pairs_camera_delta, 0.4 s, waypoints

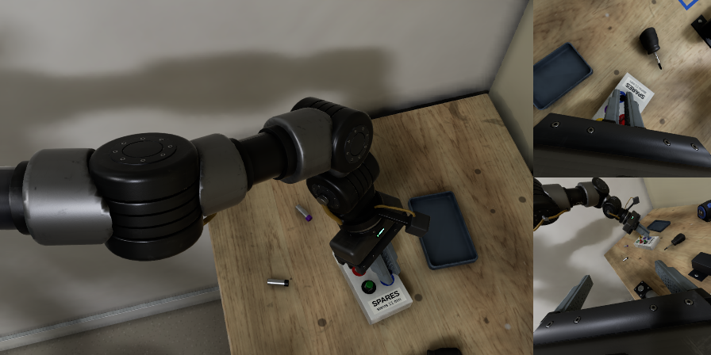R 18 358 529, 11 -68 73, 94 31 15, 110. L 185 143 816, 42 69 59, -66 67 -32, 10. Camera 855, -8 -50 -87

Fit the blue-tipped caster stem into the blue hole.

R: position x=+0 y=+0 z=+0 | L: position x=+1 y=+4 z=+7 rotation rx=+0.1 ry=+0.3 rz=+0.4 grip=-10
